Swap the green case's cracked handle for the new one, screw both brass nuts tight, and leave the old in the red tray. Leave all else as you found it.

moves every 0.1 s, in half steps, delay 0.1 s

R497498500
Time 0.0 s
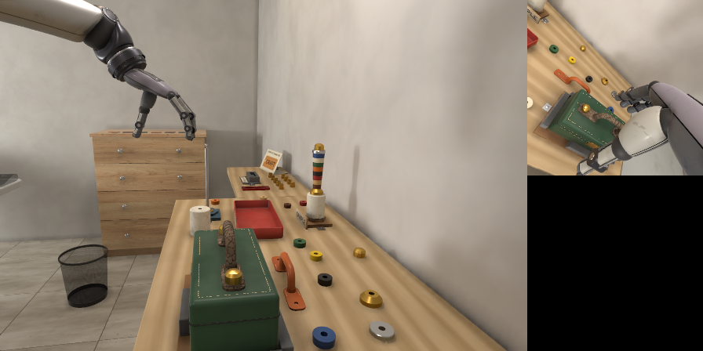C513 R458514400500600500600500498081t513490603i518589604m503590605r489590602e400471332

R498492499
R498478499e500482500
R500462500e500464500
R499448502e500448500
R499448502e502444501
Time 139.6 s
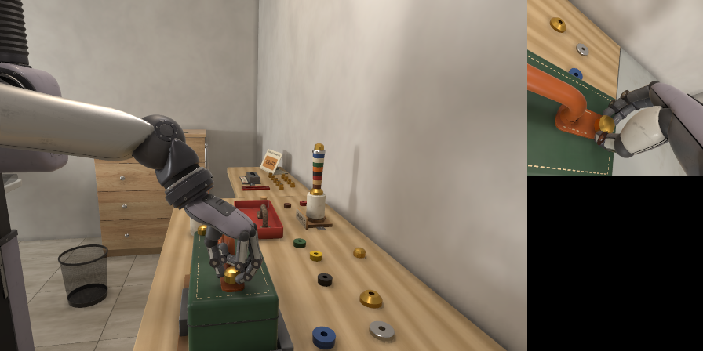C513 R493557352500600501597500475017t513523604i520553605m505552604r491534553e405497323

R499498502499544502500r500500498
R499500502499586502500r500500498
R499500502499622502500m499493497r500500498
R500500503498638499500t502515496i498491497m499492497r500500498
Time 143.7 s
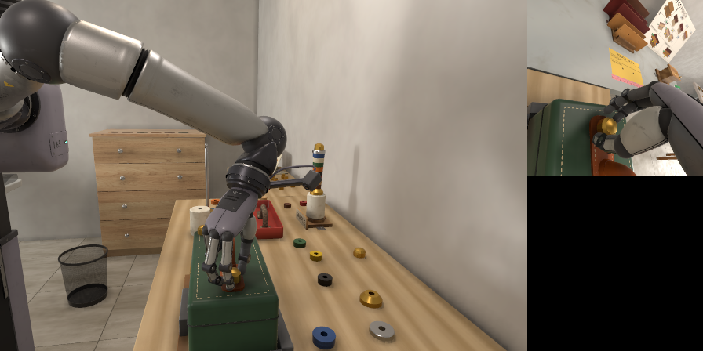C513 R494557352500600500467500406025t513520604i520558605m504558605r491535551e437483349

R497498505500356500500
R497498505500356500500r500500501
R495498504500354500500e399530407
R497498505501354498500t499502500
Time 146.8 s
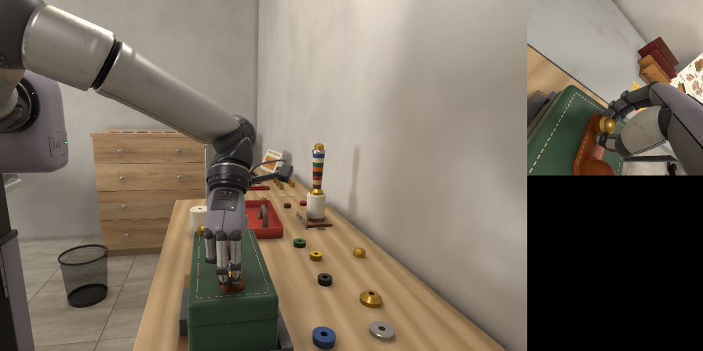C513 R493557352500600500472500404016t510523604i520552605m506551605r491535549e438482350

R500500503500650500500
R502500501500650500500
R502498501500648500500t506521493m499489495
R502498501500648500500
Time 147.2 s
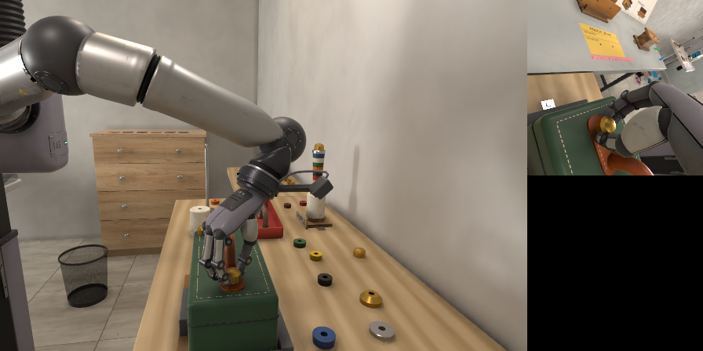C513 R493557352500600500410500456016t510524604i520552605m506552605r491536547e445491358

R503500500501648498500
R501498498501648498500
R501498498501650498500
R500498497500630500500
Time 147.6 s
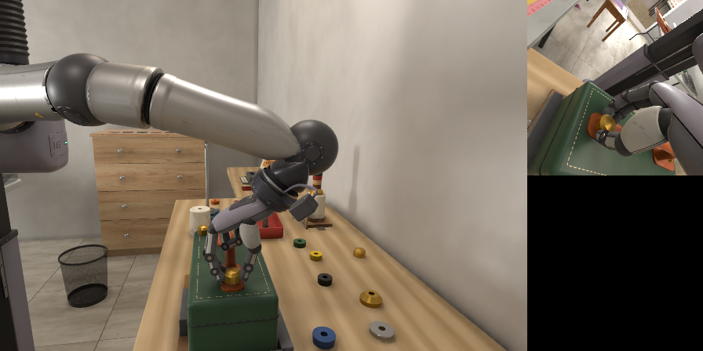C513 R493557353500600500406500535016t513524604i521553605m506552605r491536547e445498357

R500498497502586501500
hold
R500498497501516498500
hold
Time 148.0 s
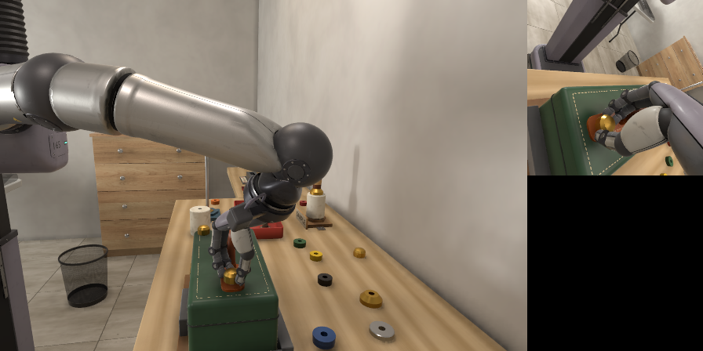C513 R493558353499600500432499574016t513524604i521553605m505552605r491536547e442498351

hold
R498498499500498497500t503516495i498492497m499491496
R498498499498494499500t501506498i499497499m500496498
R498498499498488499500t500499500i500501500m500501500
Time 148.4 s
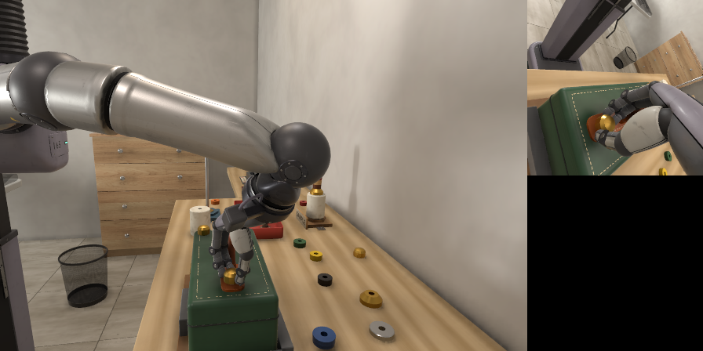C513 R493557353500600500433500574016t513524604i520554605m505552605r491536547e441498350

R498498499500478500500t500498500i500502500m501502500
R498500499500442500500t500497500i500503500m500503500
R498500499500404500500
R499498502500374500500
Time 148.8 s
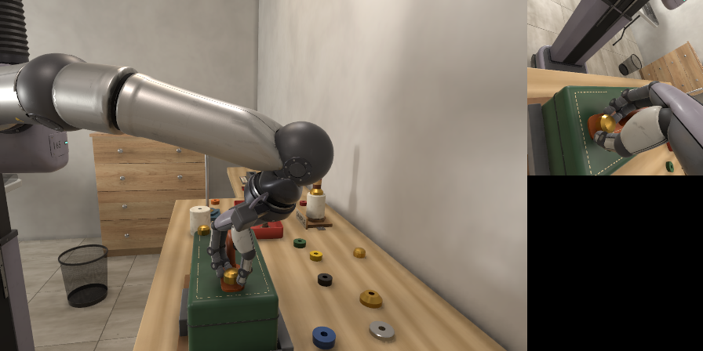C513 R493558352500600500420500560023t513522604i520557605m505557606r491536547e445499355

R499498504500362500500i500499500
R498496503500358500500
R497496500500356500500
R497496500500354500500
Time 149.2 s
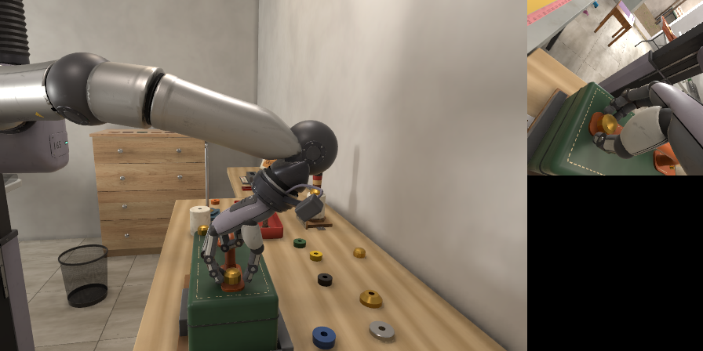C513 R494558352500600500401500489023t513521604i520557605m505557606r491536547e446493358

R499496502500354500500
R499496502500356500500
R498498503500356500500i500501500m500501500r500499502
R498498503500356500500r500499504
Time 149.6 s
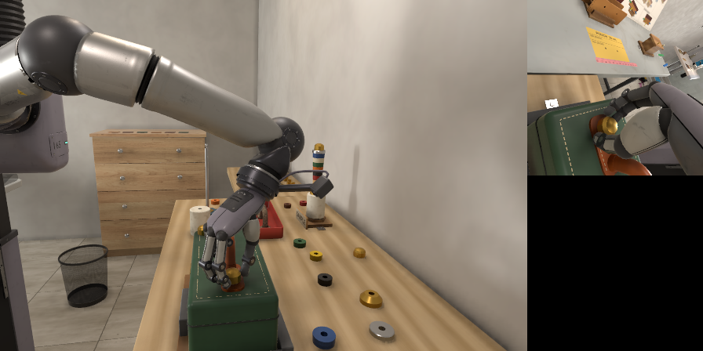C513 R494557352500600500440500420023t513521604i520556605m505557605r491536547e440484351

R497498505500356500500r500499504
R497498505500356500500r500499503
R497498505501356498500t499501500
R497498505501356498500
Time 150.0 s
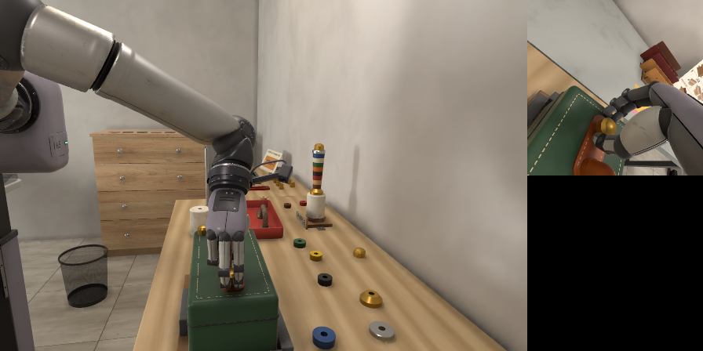C513 R494558352499600500517500401025t513519604i520557605m505558606r491534552e428481340

R497498505501356498500t499502500
R498498503500356497500
R498498503500362497500t499502500
R500498503498400496500
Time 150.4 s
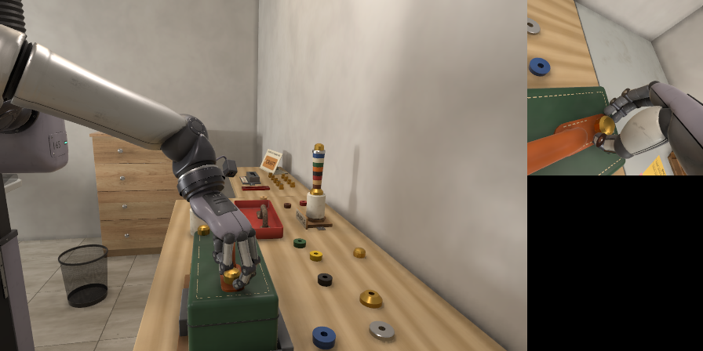C513 R493557352499600501583501444024t513520604i520557605m505558606r491534552e411490326

R500500503498442496500t500501500
Rr500500501
Rt501500500
hold
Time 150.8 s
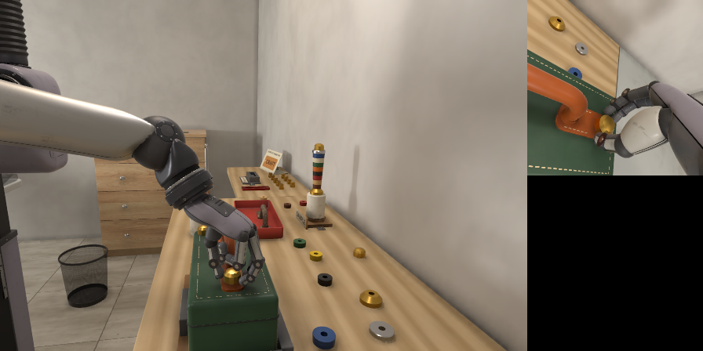C513 R494557352500600500597500475024t512521604i520557605m505558606r492534552e405496323

Rt501500500
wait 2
Rt500504500i500497500m500495500r500500503
Rt500505500i500496500m500494500
Rt499500500i500496500m500494500
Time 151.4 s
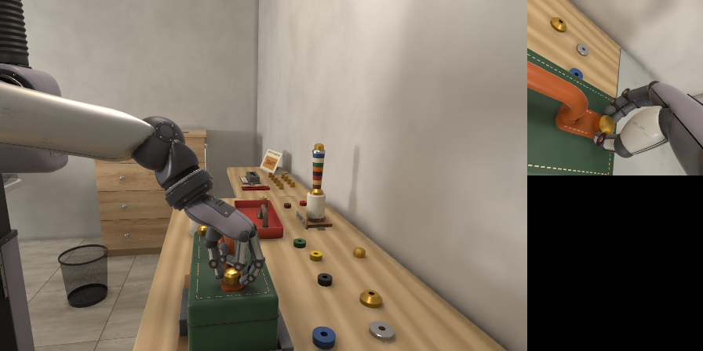C513 R493557352500600500597500475021t513522605i520556605m505555606r492534554e405496323

Ri500496500m500494499
Rt500509498i499497499m500496498r500500499
Rt502518495i498495498m500494497r500500497
R498498503500508500500t503525492i498492497m499492496
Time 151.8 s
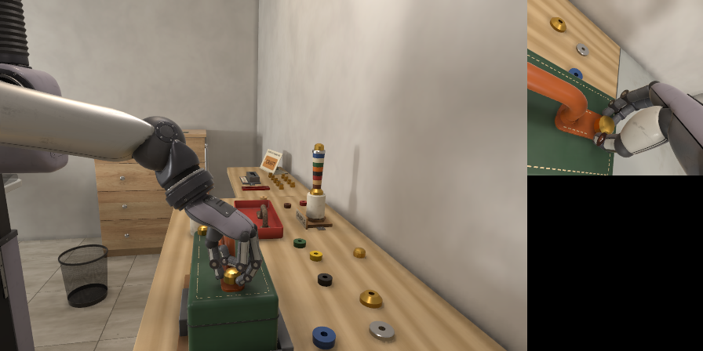C513 R494558352500600500597500475018t512522605i520553605m505552605r491534555e405496323

R499498502502544501500t502523492r500500498e533468516
R500498503500588503500i499490497m499490495r500500498
R502498501499622502500r500500498
R502498501498638499500r500500498
